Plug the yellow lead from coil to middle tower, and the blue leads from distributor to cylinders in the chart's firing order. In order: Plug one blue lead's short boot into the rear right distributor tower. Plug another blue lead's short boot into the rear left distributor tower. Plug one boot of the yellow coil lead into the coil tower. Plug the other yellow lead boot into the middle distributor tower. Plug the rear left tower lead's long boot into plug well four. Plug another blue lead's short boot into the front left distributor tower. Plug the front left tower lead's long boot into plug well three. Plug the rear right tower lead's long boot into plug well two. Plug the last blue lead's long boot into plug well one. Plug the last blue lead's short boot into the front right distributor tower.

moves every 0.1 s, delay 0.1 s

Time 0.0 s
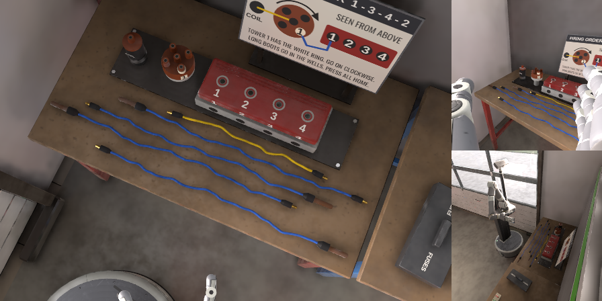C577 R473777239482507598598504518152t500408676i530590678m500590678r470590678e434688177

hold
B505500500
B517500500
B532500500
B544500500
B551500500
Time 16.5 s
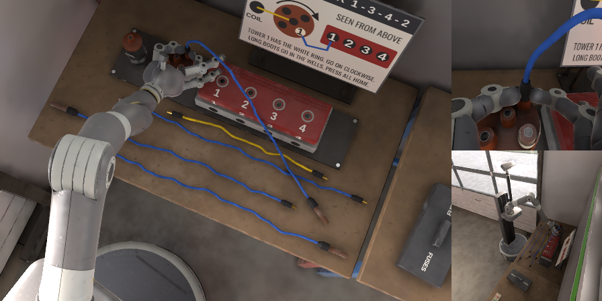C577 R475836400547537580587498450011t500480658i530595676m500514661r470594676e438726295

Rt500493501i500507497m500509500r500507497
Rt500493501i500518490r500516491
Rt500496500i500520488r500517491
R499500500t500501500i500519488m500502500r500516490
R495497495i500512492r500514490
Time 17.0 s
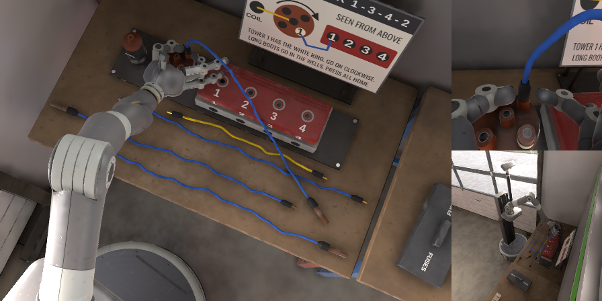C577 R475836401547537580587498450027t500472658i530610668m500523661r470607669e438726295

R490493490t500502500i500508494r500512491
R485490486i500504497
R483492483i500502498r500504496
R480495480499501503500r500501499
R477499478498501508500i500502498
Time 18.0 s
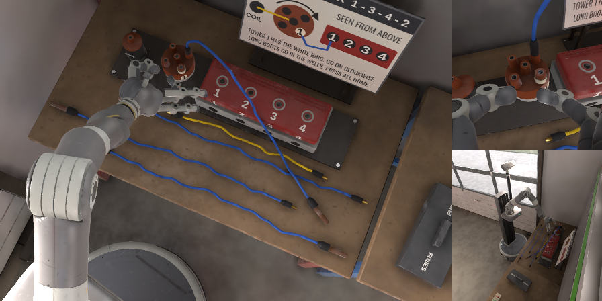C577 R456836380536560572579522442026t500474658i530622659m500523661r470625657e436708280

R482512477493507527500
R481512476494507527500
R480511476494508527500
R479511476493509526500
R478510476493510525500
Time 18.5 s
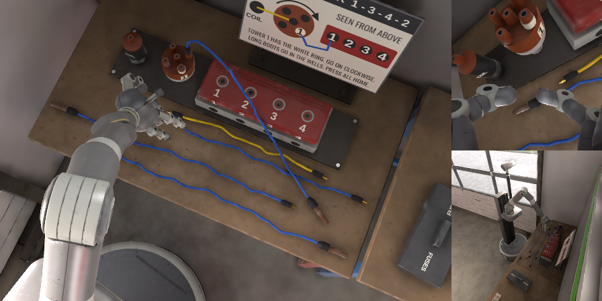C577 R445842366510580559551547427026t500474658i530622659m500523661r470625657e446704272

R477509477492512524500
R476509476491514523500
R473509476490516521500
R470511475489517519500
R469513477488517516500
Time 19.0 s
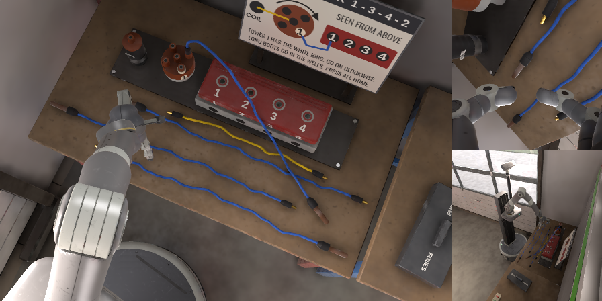C577 R431847352488589544508545411026t500474658i530622659m500523661r470625657e446702270

R472513480488516512500e463498513
R474512483487514510500e461500514
R475514483485514511500
R477515485484513512500
R482515488485511510500
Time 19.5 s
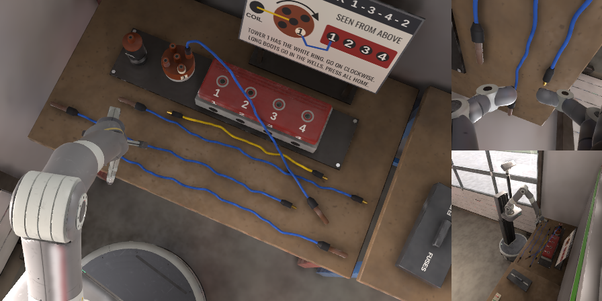C577 R417854342479594528475522406026t500474658i530622659m500523661r470625657e431703275

R488514492487508508500
R493513496492505505500
R498511499496503503500
R500506500
hold
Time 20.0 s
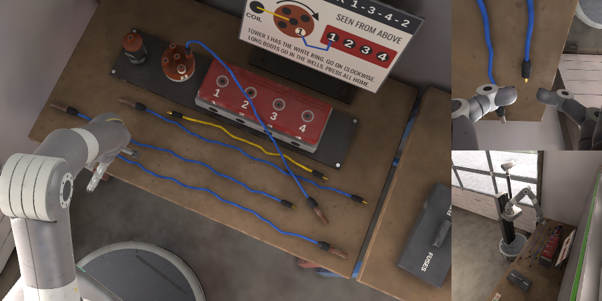C577 R411862337470595512460499408026t500474658i530622659m500523661r470625657e424709283

hold
R500508499501499502500t500499500m500501500
R500517499501498503500m500502500
R501522500501498503500
R499522501501499502500t500499500
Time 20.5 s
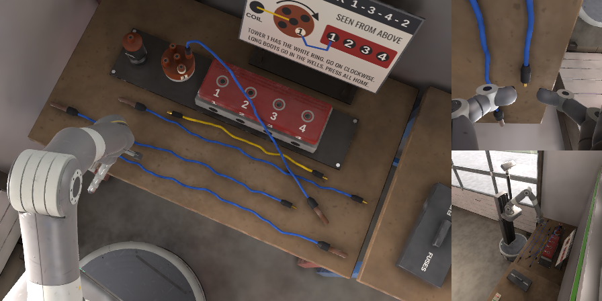C577 R411866337467594512461498408027t500474658i530622659m500524661r470625657e428712286

R498518501
R499513501
R498510500
R499508500
R500506499
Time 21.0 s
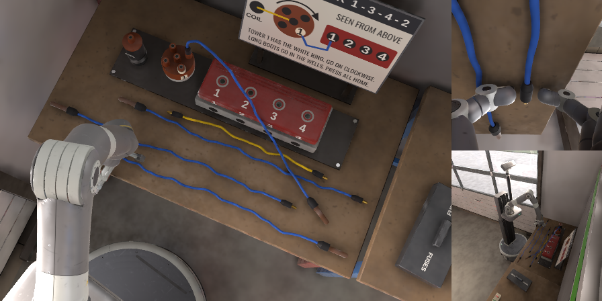C577 R410875338465593513462498407029t500473657i530622659m500525660r470625657e433719291

hold
hold
R500505499500500501500t500504501i500503497m500496501
hold
Rm500496501
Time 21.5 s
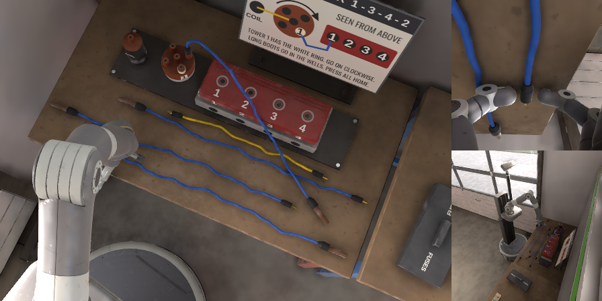C577 R410875338465593513462499408024t500476656i530621660m500523659r470625657e434719291

Rt500502501m500496501
Rt500502501m500496501
Rt500497501m500496501
Rm500496501
Rm500496501
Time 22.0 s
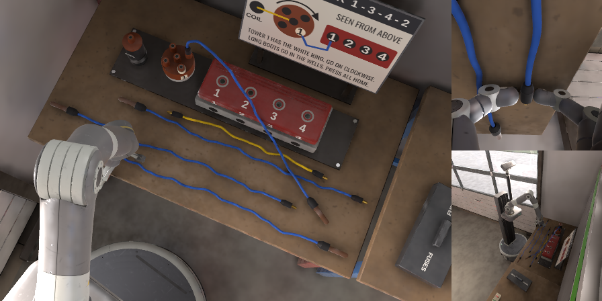C577 R410875338465593513462499407019t500476656i530621660m500518659r470625657e434719291

Rt500498502
Rt500499502m500501501
Rt500506500i500501499m500492497r500497503
Rt500512496i500498502m500482490r500493506
Rt500516493i500494504m500476485r500493506
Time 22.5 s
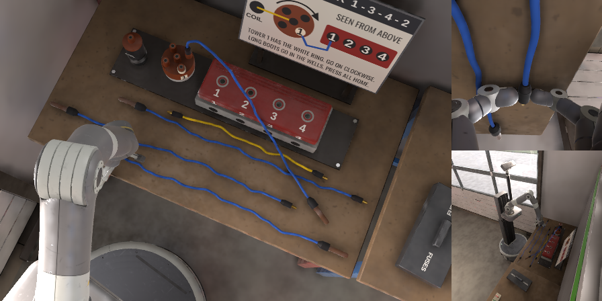C577 R410875338465593513462499407013t500477655i530620661m500513658r470623658e434720291

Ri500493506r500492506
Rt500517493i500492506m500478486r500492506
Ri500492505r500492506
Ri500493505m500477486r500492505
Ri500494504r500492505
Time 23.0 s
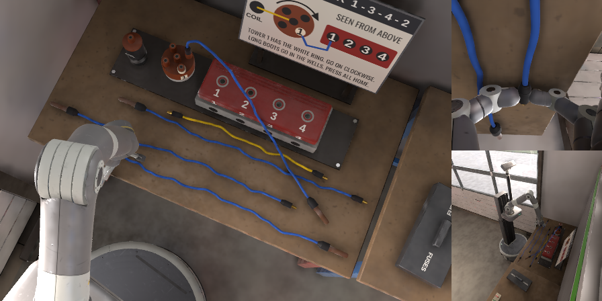C577 R410875338465593514462499407010t500479655i530608670m500512658r470610669e434720291

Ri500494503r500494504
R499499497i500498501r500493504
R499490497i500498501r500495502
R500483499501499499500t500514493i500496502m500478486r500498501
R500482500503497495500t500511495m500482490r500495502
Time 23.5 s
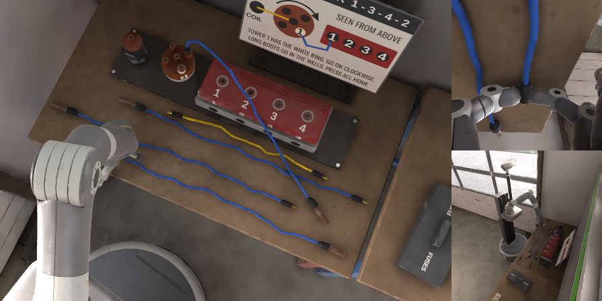C577 R410871337465593513463500407009t500480656i530602673m500513659r470600674e432716289

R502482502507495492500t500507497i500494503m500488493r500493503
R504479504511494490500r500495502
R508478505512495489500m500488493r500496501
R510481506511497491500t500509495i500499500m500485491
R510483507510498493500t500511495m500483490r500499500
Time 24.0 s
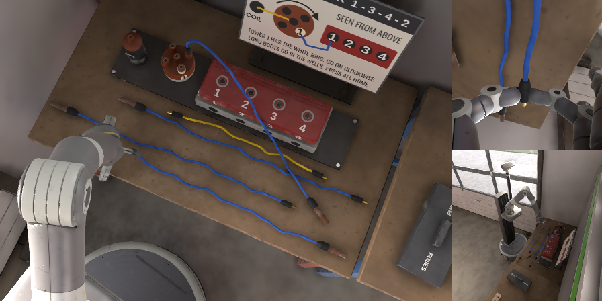C577 R413860340480593529473523407010t500480657i530597676m500513659r470593677e436707279

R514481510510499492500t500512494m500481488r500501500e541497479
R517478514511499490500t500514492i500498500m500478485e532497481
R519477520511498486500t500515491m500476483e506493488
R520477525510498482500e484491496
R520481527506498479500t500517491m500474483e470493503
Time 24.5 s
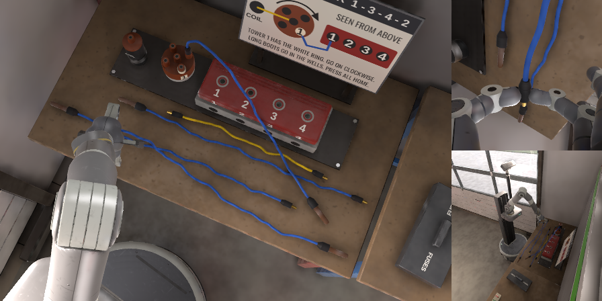C577 R422850349496589546483544412009t500480657i530594676m500513659r470594677e447704271

R521483528503499477500e463497509
R521485529500499477500e464501513
R522485531497500477500e470506516
R524484533495501477500e479512520
R525484536493501477500
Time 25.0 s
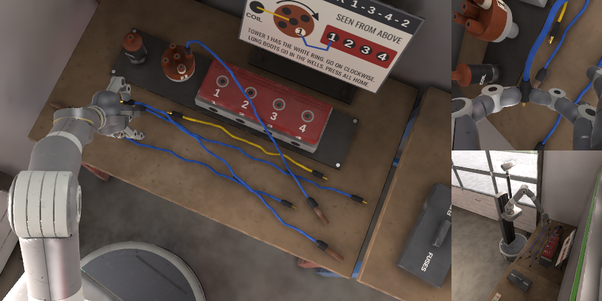C577 R436839367535581548508548413009t500481657i530594676m500513660r470594677e429705277

R525483537491501478500
R524483537490502479500
R523482536490503478500
R522483535490503478500
R521485533491503478500
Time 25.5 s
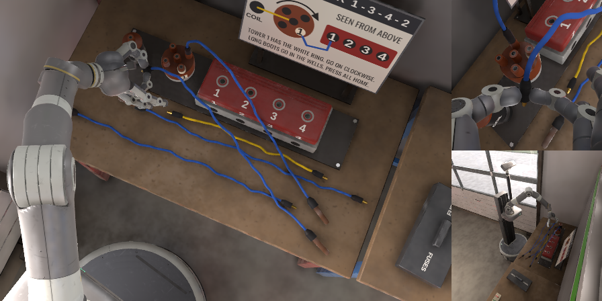C577 R448830385564569534520528406009t500481657i530594676m500513660r470594677e424715289

R521488531492503477500
R520491528493503477500
R520494526494504478500
R517499522494504480500
R513505517495503484500
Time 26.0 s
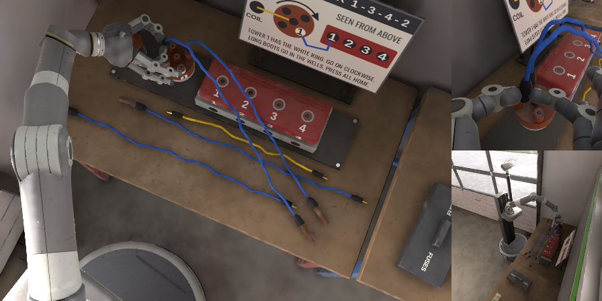C577 R461824402590539519519504402009t500481657i530594676m500513660r470594677e413744306

R507510510496501490500
R503513504498500495500
R501508501t500516491m500475484
R499503500t500513493i500499501m500479487r500499500
Rt500511494m500481489
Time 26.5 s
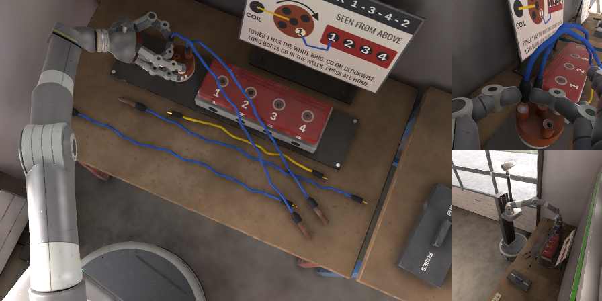C577 R463828404594531516517499402009t500481658i530594676m500513660r470594677e411756310

Rm500482490
Rt500508496i500498501m500487493r500499500
Ri500499500r500501500
Rt500508495i500501500m500486492
R500502500499500493500m500487493
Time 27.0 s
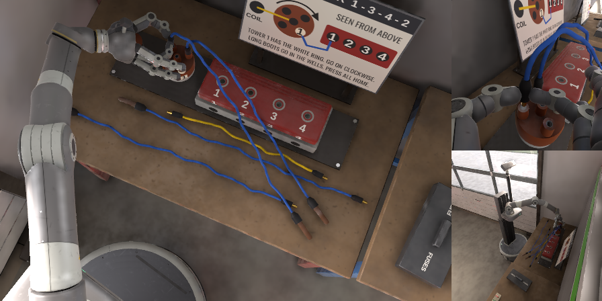C577 R463828404594531516518499402009t500480658i530592677m500513660r470593677e411756310

R498506500498500484500t500509495m500486492
R497509501499500485500m500485492
R499507501t500511494i500500499m500482490
R504505499500500498500t500510495i500499500m500485492r500499500
R504506499
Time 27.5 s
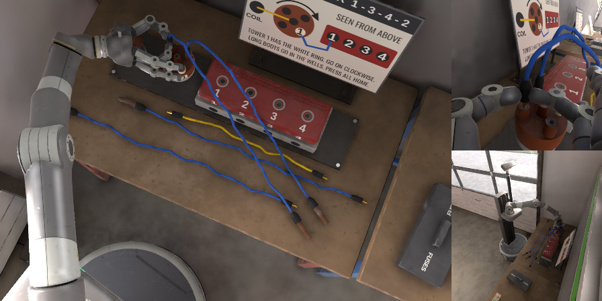C577 R463831405598515516517495402009t500480658i530594677m500513660r470594677e407768311

R502507500t500511494i500501500m500482490r500501500
R500507500t500510494i500499500m500485491r500500501
R500506499t500509495i500499500m500486492r500499500
Ri500500499m500485492r500499500
Rt500511494i500501500m500482490r500501499
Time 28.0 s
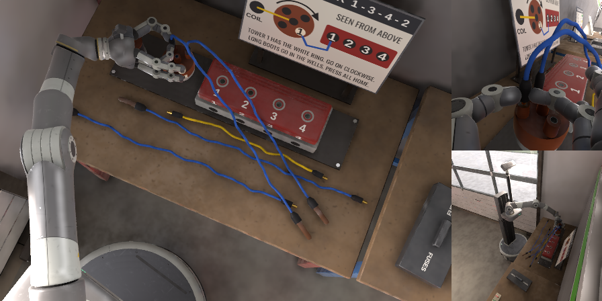C577 R463834405598515516517495402009t500480658i530593677m500513660r470593677e407770312

Rt500513492i500502500m500480487
Rt500515491m500477485
Rm500476484
R500505500500500499500t500517489m500474482
R500510500
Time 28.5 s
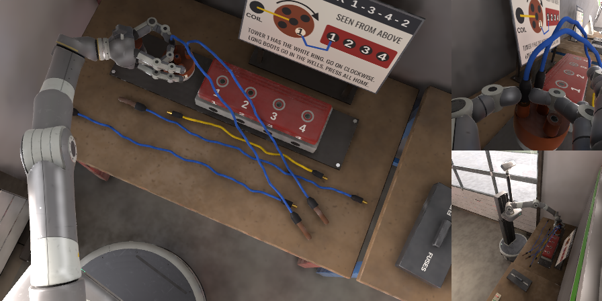C577 R463834405598514516517496402009t500481658i530595676m500513660r470594676e407771312

R500514499
R500519499500500499500
R500520499
hold
R500514499498501496500
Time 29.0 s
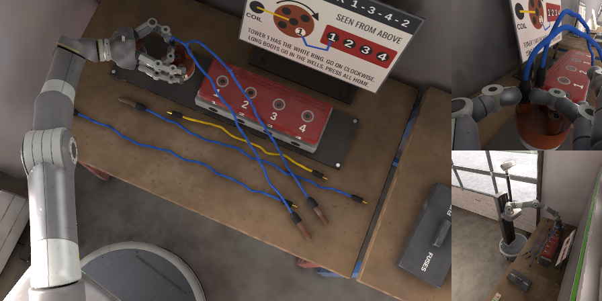C577 R463836405597518517518499402009t500481657i530595677m500513660r470594676e407770312

R500508499
R500504499
R500500499
R500499500
hold
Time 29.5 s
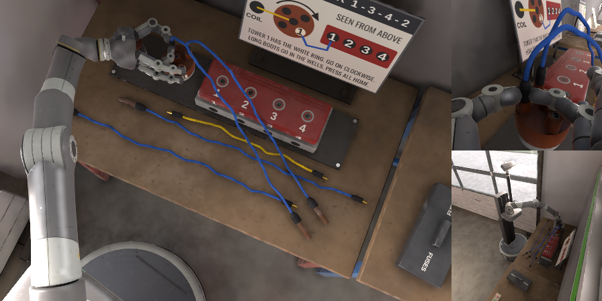C577 R463836405597518517517498402009t500481658i530595677m500513660r470594676e407769312

hold
Rt500516491m500475483
R500503499t500508496m500487493
R500506500t500499500m500499500
R500504500t500498500m500501500
R500501499t500497500m500503500
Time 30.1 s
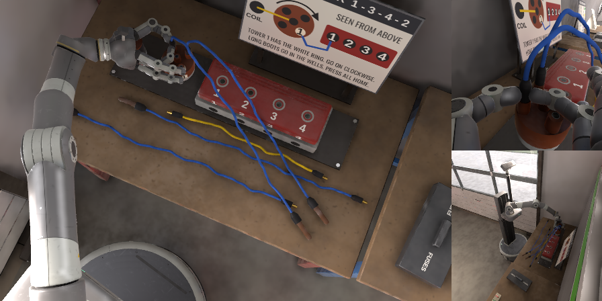C577 R463836405597517517517498402010t500481658i530595677m500513660r470594676e407769312

Rt500496500m500503500
Rt500493500i500510495m500509500r500510495
R500502500t500495500i500517491r500517491
Rt500498500i500522486m500505500r500517491
Rt500501500i500518487r500516489
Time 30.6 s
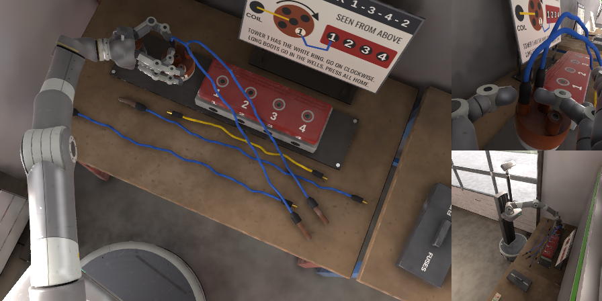C577 R463835405597516517517498402026t500474658i530608670m500522661r470606670e407770312

R495499499r500514489
R489493498i500507494r500511491
R483487497499500498500i500504496
R482484496500498500500i500503497
R487488493502497507500
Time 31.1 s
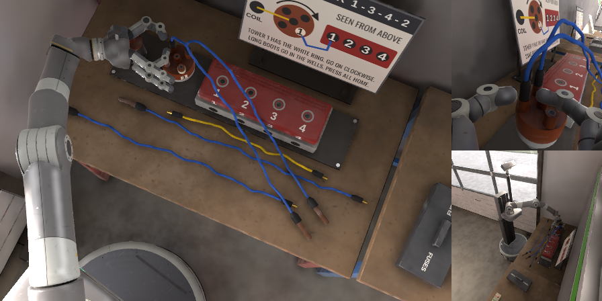C577 R458831404597515517518497402025t500475658i530623658m500523661r470623658e403764310

R493494489503496514500r500501499
R497497486506495520500
R500500483508496525500e529438480
R503502480509496527500
R506503478509495528500
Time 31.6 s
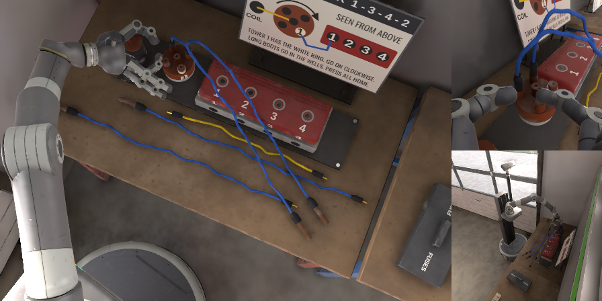C577 R455830397585544529525514404025t500475658i530624657m500523661r470624657e414733301

R507504477510495528500
R509505477510497528500
R511508477509498528500
R511510477509499529500
R511512475508500529500
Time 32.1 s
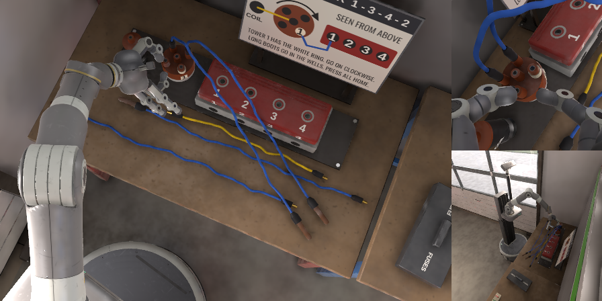C577 R458833386556571543518540410025t500475658i530624657m500523661r470624657e430714287

R510514474508501528500
R508514476507501525500
R506514478505501521500e530497481
R505515480503502518500e530501485
R505515481501502517500e517502493
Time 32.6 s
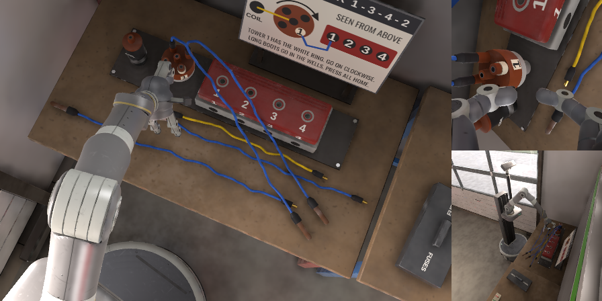C577 R462840373519583552493554416025t500475658i530624657m500523661r470624657e447707274

R504514485499501514500e496501504
R502512491498501509500e475501515
R502508495497501506500e465501519
R502504497497501505500e472503515
R502505495497500506500e484505511
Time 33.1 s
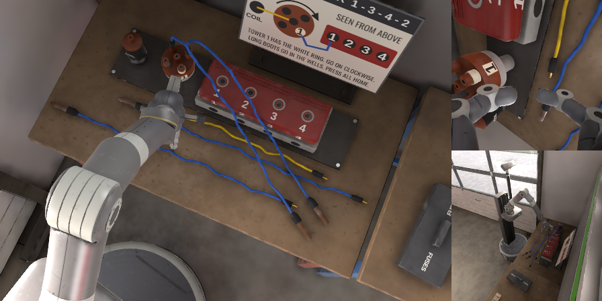C577 R463847366501587550478549416025t500475658i530624657m500523661r470624657e443707277

R504508496494500508500e484511517
R504512497489500511500
R503515499485500512500
R504518501481499513500
R505518503480499513500
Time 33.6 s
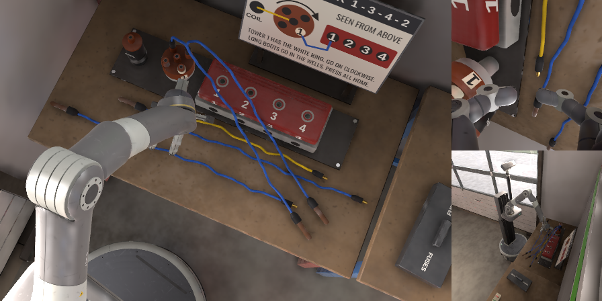C577 R465853364484594531470526408025t500475658i530624657m500523661r470624657e434719291

R504517504481499511500
R502514503485499508500
R500513501490500504500
R500510500495500502500
hold
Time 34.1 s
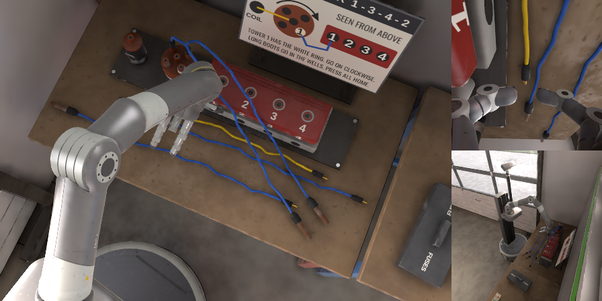C577 R466861365470595504470495405025t500475658i530624657m500523661r470624657e437735301

hold
hold
R497509502501501502500t500498500m500502499
R494517504501501503500
R495520502501501502500m500502500
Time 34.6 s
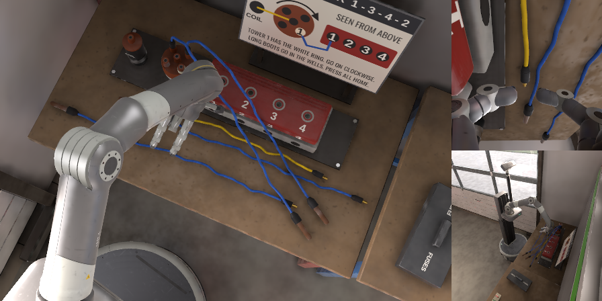C577 R465863365469595503470493405025t500475658i530624657m500523660r470624657e438737302

R496517500
R496513496
R496509492
R495505487
R494501484
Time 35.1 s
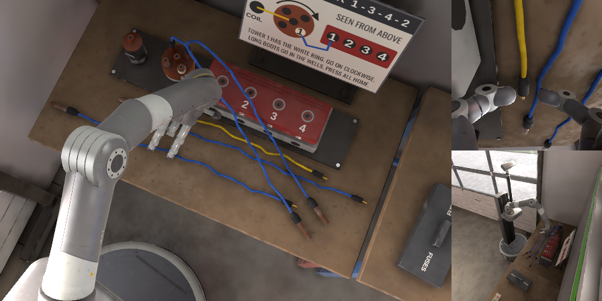C577 R462872363467594504469493405029t500473658i530624657m500525660r470624657e439740303

R494499484
R494499485
R496500488
R497500493
hold
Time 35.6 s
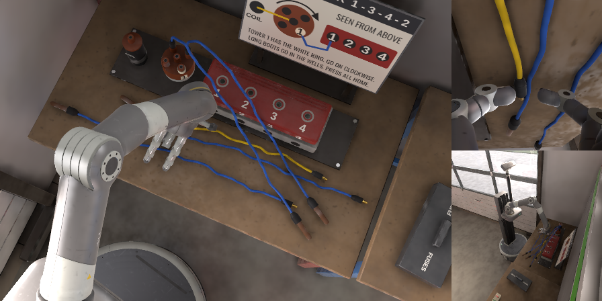C577 R460872355467594505469494405029t500473658i530624657m500525660r470624657e438735301

hold
R500500500
hold
R500500500500499501500
R501501501500497502500
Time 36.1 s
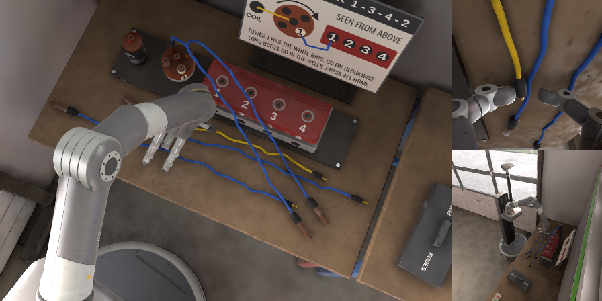C577 R459872355467594504469493405029t500473658i530624657m500525660r470624657e438736301

R502503503500495503500
R502504504500494504500
R502504505500494504500
R502506503500496503500
R501507501500498502500
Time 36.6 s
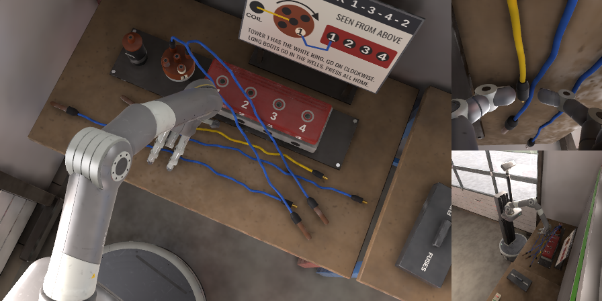C577 R460874357461592500479491403029t500473658i530624657m500525660r470624657e443742302

R500505499
hold
Rt500498502
Rt500498503
Rt500503503m500496500
R500504498499500500500t500504502m500495500
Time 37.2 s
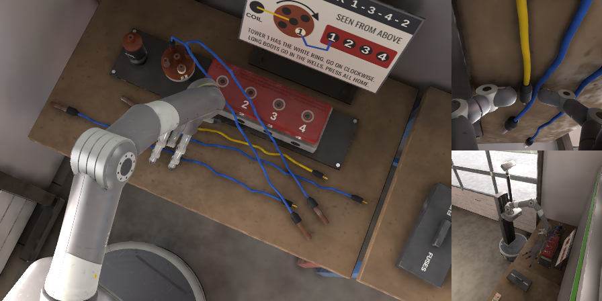C577 R460874357460592501480492402027t500475657i530624657m500524660r470624657e443742302

Rm500495500
R499505497t500503501m500495500
Rt500502501m500495500
Rt500497501m500494500
Rt500497501m500494499
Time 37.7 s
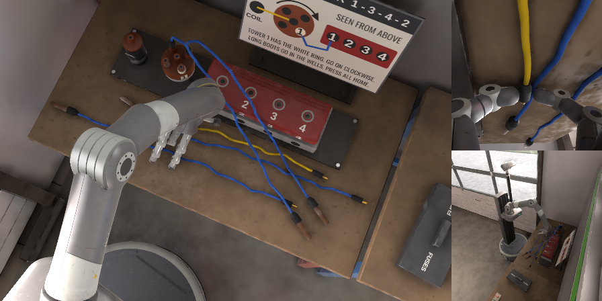C577 R460874358460592501480492402018t500478657i530624657m500519661r470624657e443742302

Rm500494499
Rm500494499
Rm500494499
Rm500493499
Rt500503500i500499501m500493496r500499501
Rt500511497i500497503m500483490r500496504
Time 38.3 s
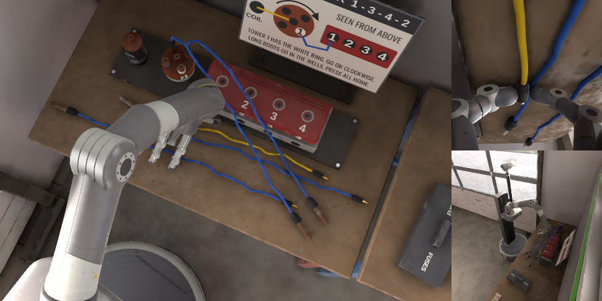C577 R460874357460592501480492402016t500475657i530624657m500515661r470624657e443742302

Rt500517493i500494505m500474482r500493506
Rt500517492i500492506m500472480r500492506
Ri500492506r500492506
Rt500515493i500492506m500472481r500492506
Ri500492506r500492505
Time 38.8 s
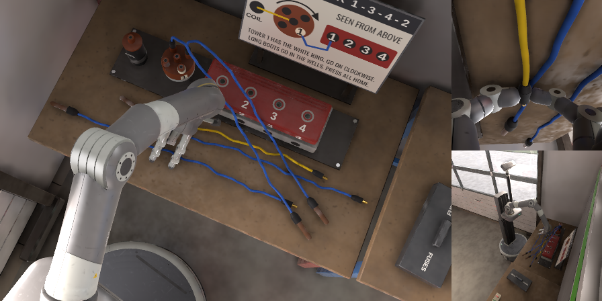C577 R460875357460592500480491402010t500479655i530619661m500513660r470615665e443742303

Rt500515493r500492505
R500502499t500516493i500492506r500492505
R500495499m500471480r500492505
R499485499502500500500i500492505r500492505
R494476498505499500500t500516492i500492505r500492504
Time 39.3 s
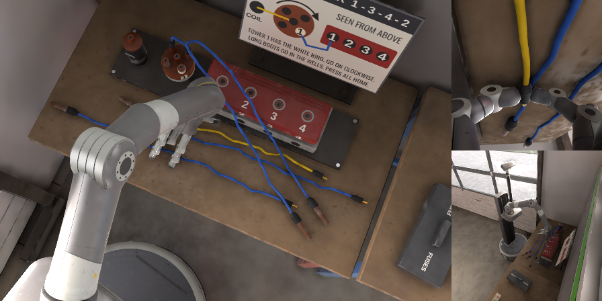C577 R460874357460592499480490402010t500480656i530614665m500513661r470604672e443742302

R487471497509497499500t500513494i500492505m500474483r500494503
R474469495511493496500t500510496i500492505m500479487r500494503
R462469492512488493500t500507498i500492505m500484491r500494502
R454471491513485491500t500508497i500491504m500482490r500497501
R452474490512485491500i500492504
